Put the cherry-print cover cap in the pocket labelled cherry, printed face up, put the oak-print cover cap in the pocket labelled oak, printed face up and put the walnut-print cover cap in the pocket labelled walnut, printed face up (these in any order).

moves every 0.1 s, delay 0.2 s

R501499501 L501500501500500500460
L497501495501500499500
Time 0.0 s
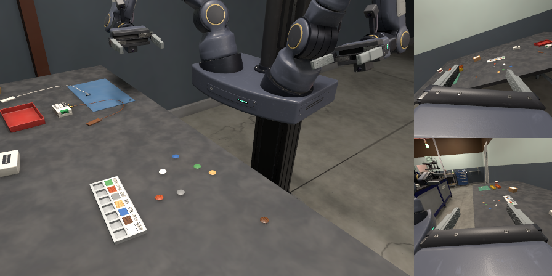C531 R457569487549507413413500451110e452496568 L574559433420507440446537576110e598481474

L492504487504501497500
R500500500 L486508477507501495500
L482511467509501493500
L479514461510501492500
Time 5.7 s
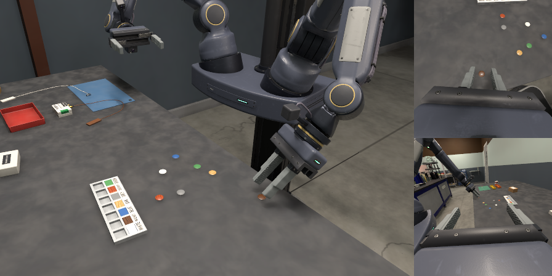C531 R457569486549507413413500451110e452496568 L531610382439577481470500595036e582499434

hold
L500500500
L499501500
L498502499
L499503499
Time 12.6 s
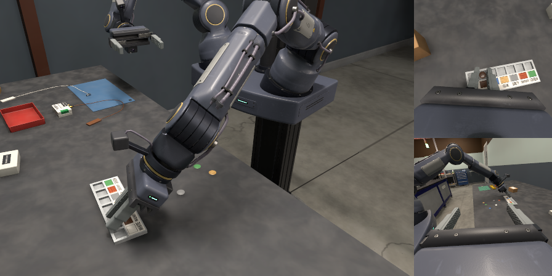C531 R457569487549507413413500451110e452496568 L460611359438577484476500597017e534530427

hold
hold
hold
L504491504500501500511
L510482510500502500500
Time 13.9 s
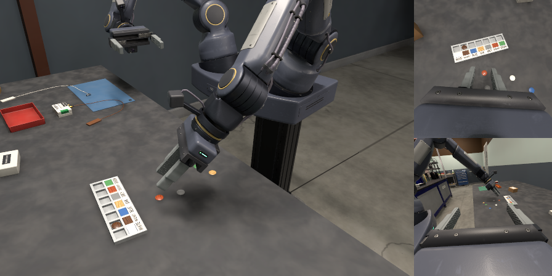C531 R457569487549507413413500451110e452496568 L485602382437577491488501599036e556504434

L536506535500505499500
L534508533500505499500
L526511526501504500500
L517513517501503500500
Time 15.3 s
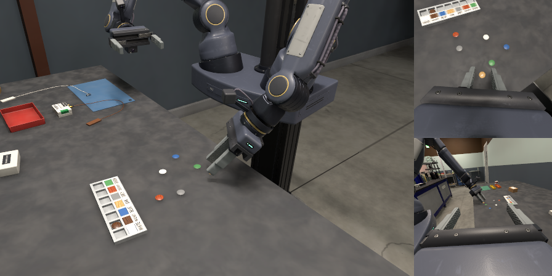C531 R457569486549507413413500451110e452496568 L505610402437577498497500600036e572499434

L499503500
L500503500
L500503500
L500503500
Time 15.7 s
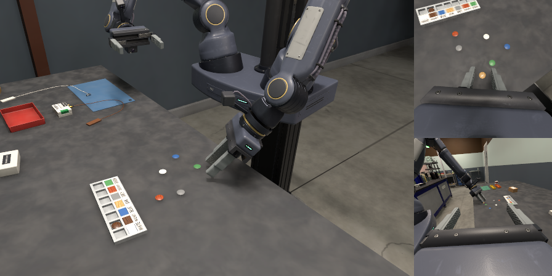C531 R457569486549507413413500451110e452496568 L505612402437577498497500600036e571500433

L501502501
L501502501
L501502501
L501502500
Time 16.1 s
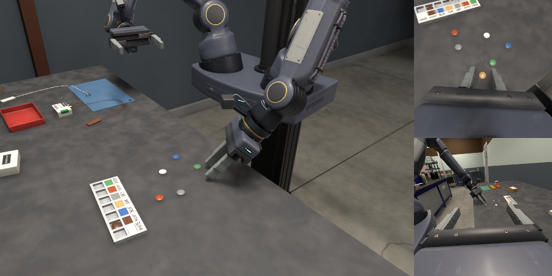C531 R457569486549507413413500451110e452496568 L505613402437577498497500600036e571501432

L501499500
hold
hold
L500499501
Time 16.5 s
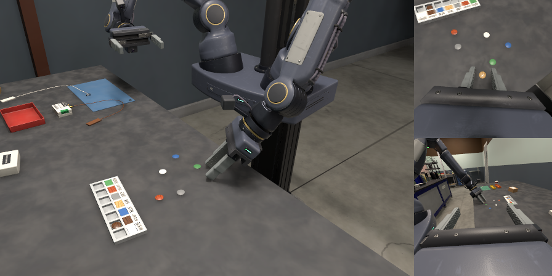C531 R457569486549507413413500451110e452496568 L505613402436577498497500600036e571502432

hold
hold
L501500501500500500477
hold
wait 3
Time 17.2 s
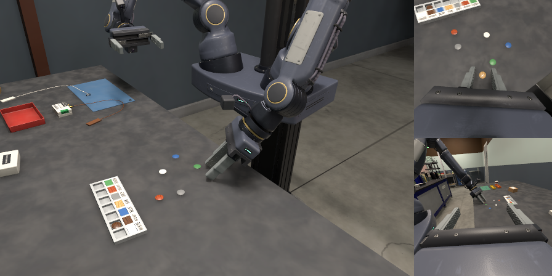C531 R457569486549507413413500451110e452496568 L505613402437577498497500600022e571502432

hold
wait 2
L496491498
L491482494500499500500
L480479488500498500500
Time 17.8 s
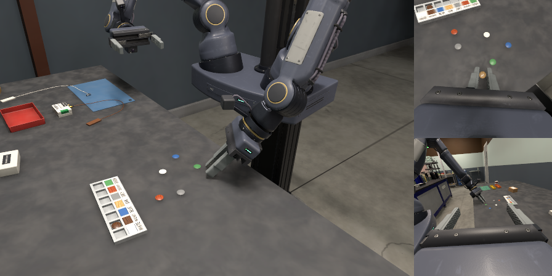C531 R457569486549507413413500451110e452496568 L505613402437577498497500600016e571502432

L469480482500497500500
L462485476500496500500
L459489474500496500500
L459492474499497500500
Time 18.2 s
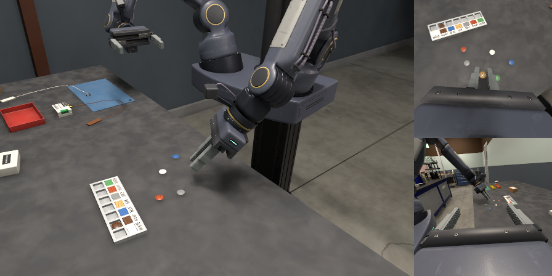C531 R457569486549507413413500451110e452496568 L491604393437577496493500600016e562500436

L458494474499497501500
L459497474500496501500
L459499474500496500500
L460502475499497500500
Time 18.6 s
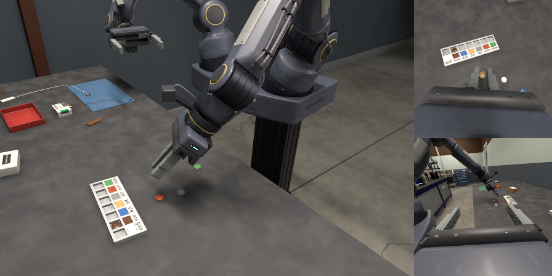C531 R457569486549507413413500451110e452496568 L473602382437577493488500599016e547507435

L464505477499497501500
L473509482500497501500
L482511488
L492510493
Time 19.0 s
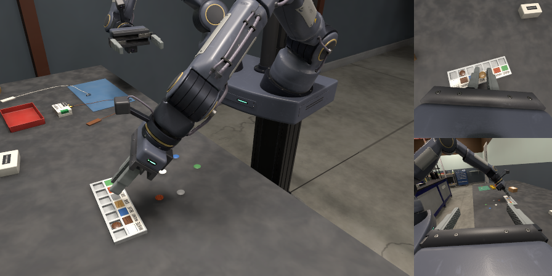C531 R456569486549507413413500451110e452496568 L457604372437577490484500599016e534520433

L499507498499499500500
L501503500
L500501501
hold
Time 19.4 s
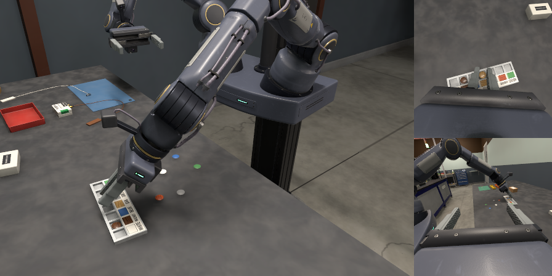C531 R457569487549507413413500451110e452496568 L454608370438577489483500599016e531524432

L501500500
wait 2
L501501500
L500504500
L500505500
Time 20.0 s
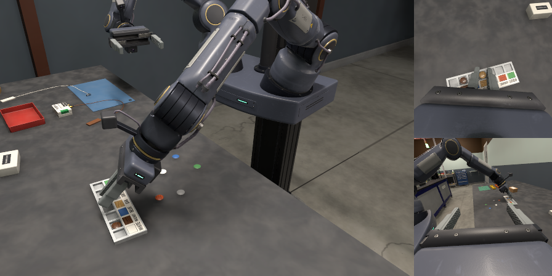C531 R457569487549507413413500451110e452496568 L454608370438577489483500599016e531524432

L500505500
L501503500500500501500
L501502500
hold
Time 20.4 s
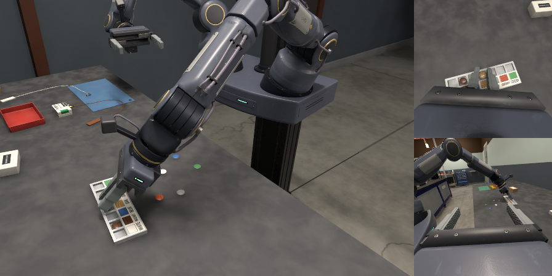C531 R457569487549507413413500451110e452496568 L454610370438577489483500599016e531526431

hold
L501499501
hold
hold
L501499501500500500509
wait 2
L501499500
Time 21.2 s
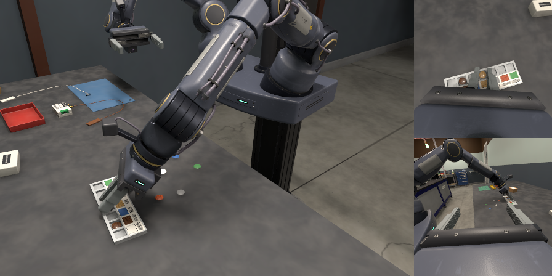C531 R457569487549507413413500451110e452496568 L454611370437577489483500599016e531526431

hold
hold
hold
L506492503500501500511
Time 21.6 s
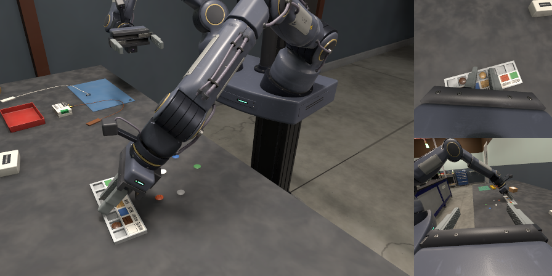C531 R457569487549507413413500451110e452496568 L454611370437577489483500599025e531526431

L513485506500504500500
L525484511500506501500
L536489515500508501500
L541494517500509501500
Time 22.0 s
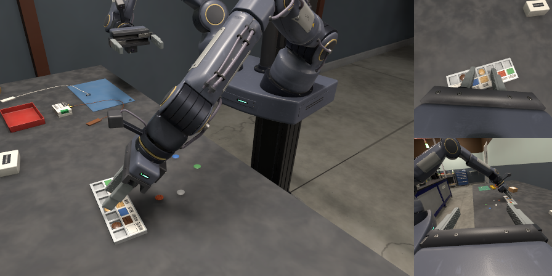C531 R456569487549507413413500451110e452496568 L458607371437577491487500599036e533523431

L540500517501508501500
L531506515501507501500
L521509511500506500500
L510509506
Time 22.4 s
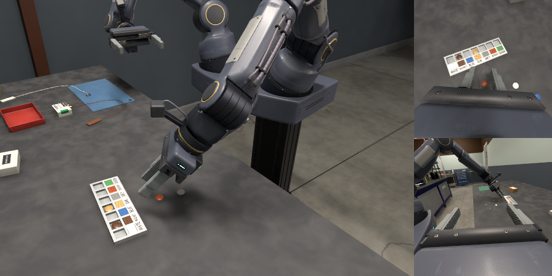C531 R457569487549507413413500451110e452496568 L474606378435576499498500600036e547513429

L503506502
L501505501
hold
hold
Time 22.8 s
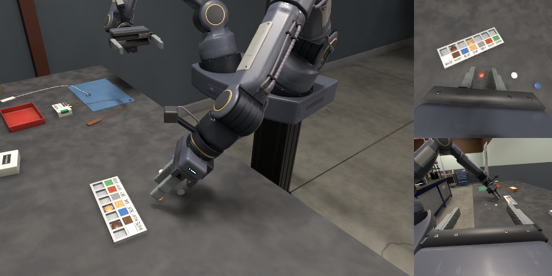C531 R457569486549507413413500451110e452496568 L478610380435576501502500600036e550514427

hold
L500501500
L500502500
L500503500
L500503500
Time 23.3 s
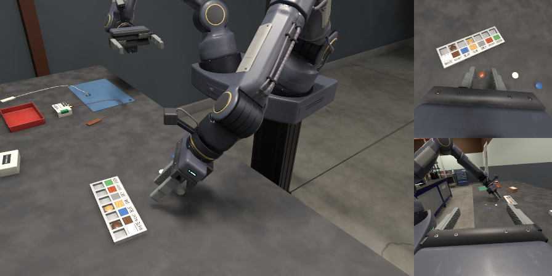C531 R457569486549507413413500451110e452496568 L478611380435576502502500600036e550514427

L500503500
L500503500
L500503500
L500502500
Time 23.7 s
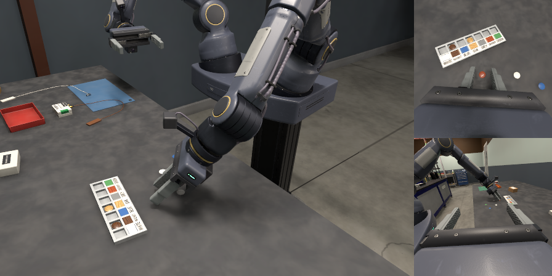C531 R457569486549507413413500451110e452496568 L478612380435576502502500600036e550515427

L500501500
L500502501
L501499501
hold
hold
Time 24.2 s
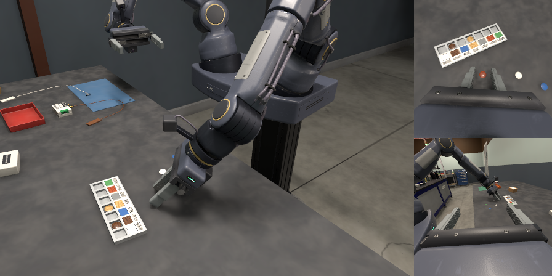C531 R457569487549507413413500451110e452496568 L477613380435576501502500600036e550516426

hold
hold
hold
L500499500500500500477
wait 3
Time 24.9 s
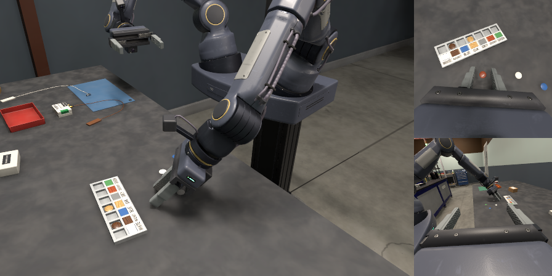C531 R457569486549507413413500451110e452496568 L477613380435576502502500600036e549516426

hold
hold
hold
hold
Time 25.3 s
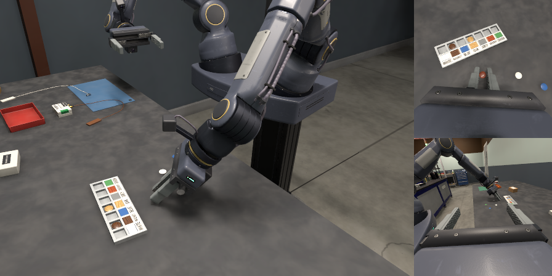C531 R457569486549507413413500451110e452496568 L477613380435576502502500600016e549516426

L498493501
L493486501500498500500
L482482501500497500500
L473483502500496500500
L464486502500496500500
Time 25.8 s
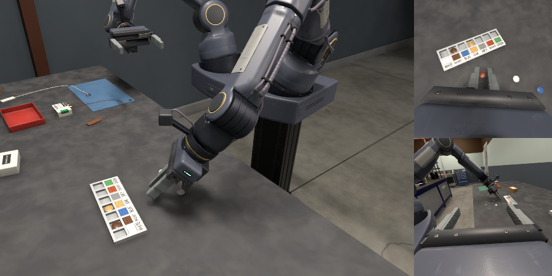C531 R457569487549507413413500451110e452496568 L473609380435576500500500600016e547514428

L461489501500495500500
L462494502500496500500
L466498502499496501500
L475503502499497501500
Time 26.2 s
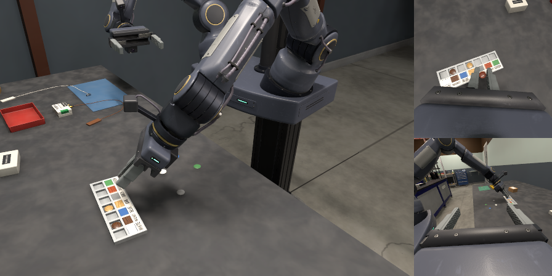C531 R457569486549507413413500451110e452496568 L459604380435576497494499600016e539515432

L484506501500498500500
L492506500500498500500
L498506500
L501504501
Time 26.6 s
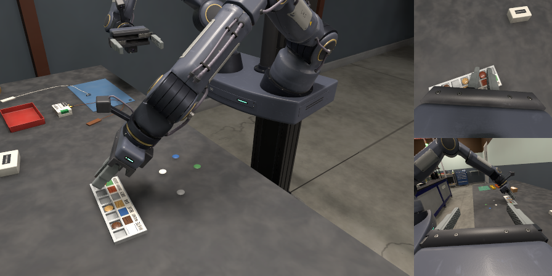C531 R456569487549507413413500451110e452496568 L448606381436576494490499599016e531520435

L501502501
hold
hold
hold
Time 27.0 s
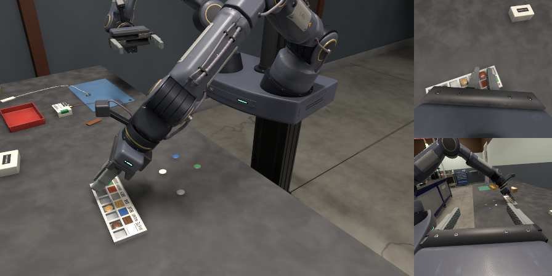C531 R457569487549507413413500451110e452496568 L448608381435576493489500599016e530521434

hold
hold
L502499500
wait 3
L500502500
L500505500
L500506501
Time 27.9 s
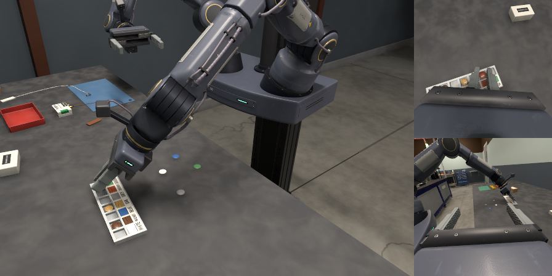C531 R457569487549507413413500451110e452496568 L448608381435576493489500599016e530521434

L500505501
L501503500
L501502500
hold
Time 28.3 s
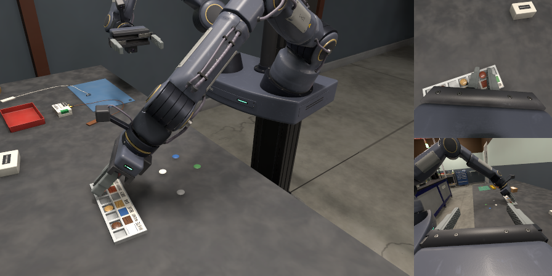C531 R457569487549507413413500451110e452496568 L448611381435576493489500599016e530523434

hold
hold
L501499501500501500509
hold
hold
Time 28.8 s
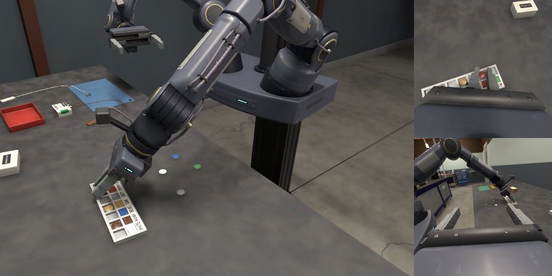C531 R457569487549507413413500451110e452496568 L448611381435576494490500599016e530523433

hold
hold
hold
hold
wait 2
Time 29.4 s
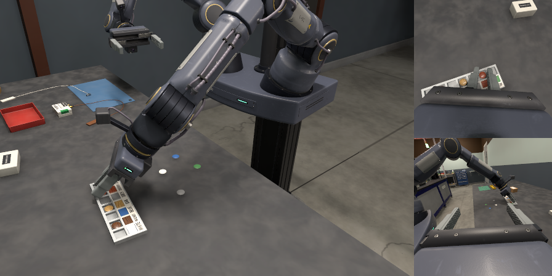C531 R457569487549507413413500451110e452496568 L448611381435576494490500600025e530524433

hold
L503490500500500500525
L505479501
L511467502
L518461502
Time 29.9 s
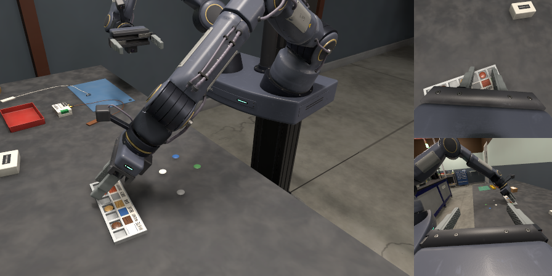C531 R456569486549507413413500451110e452496568 L449607381435576494490500599050e531521434

L521462502
L520468503500500500500
L517476502
L513483502
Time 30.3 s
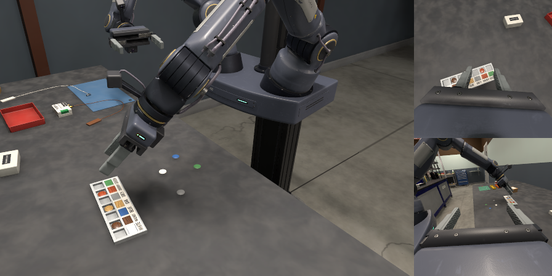C531 R457569487549507413413500451110e452496568 L456593381435576493490500599050e536511437

L507491501
L503497501
hold
hold
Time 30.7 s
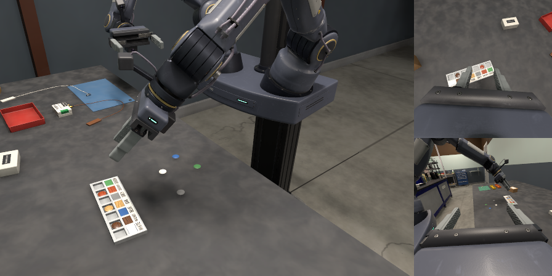C531 R457569487549507413413500451110e452496568 L460587382435576494490500599050e541505440

hold
hold
hold
hold
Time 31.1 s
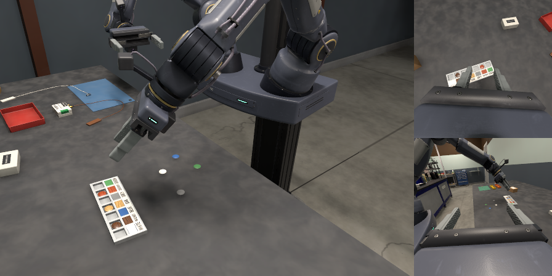C531 R457569487549507413413500451110e452496568 L460587382435576494490500599050e541505440

hold
hold
hold
hold
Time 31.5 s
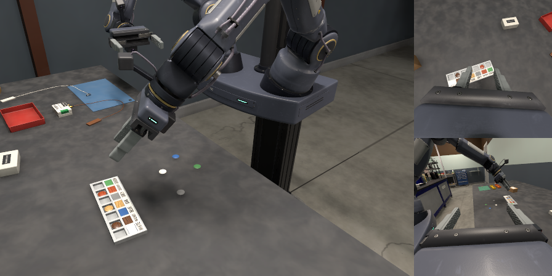C531 R457569487549507413413500451110e452496568 L460587382435576494490500599050e541505440

done
